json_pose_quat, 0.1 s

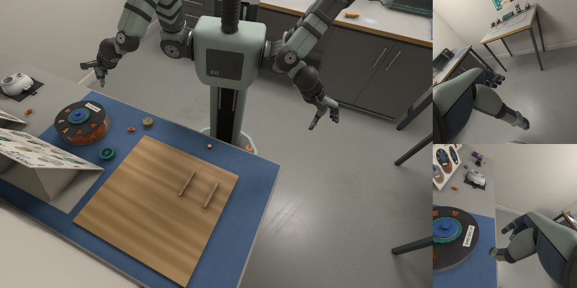R 288 -454 1028, 20 -23 -95, -71 -71 2, 22, tips 13 15 104, 13 64 105, 5 36 62, -8 34 55. L 330 379 1041, 25 16 -96, 54 -84 0, 81, tips 13 10 103, 18 -89 104, 3 -89 105, -11 -90 102. Base. Camera 900 116 1631, -57 -10 -82, -20 98 2
{"right": {"position": [0.288, -0.454, 1.028], "rotation": [0.068, 0.914, -0.376, 0.140], "gripper": 0.022, "thumb": [0.013, 0.015, 0.104], "index": [0.013, 0.064, 0.105], "middle": [0.005, 0.036, 0.062], "ring": [-0.008, 0.034, 0.055]}, "left": {"position": [0.330, 0.379, 1.041], "rotation": [0.042, -0.949, -0.278, -0.143], "gripper": 0.081, "thumb": [0.013, 0.010, 0.103], "index": [0.018, -0.089, 0.104], "middle": [0.003, -0.089, 0.105], "ring": [-0.011, -0.090, 0.102]}, "base": [0.000, 0.000, 0.000]}

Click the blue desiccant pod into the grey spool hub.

{"done": true}
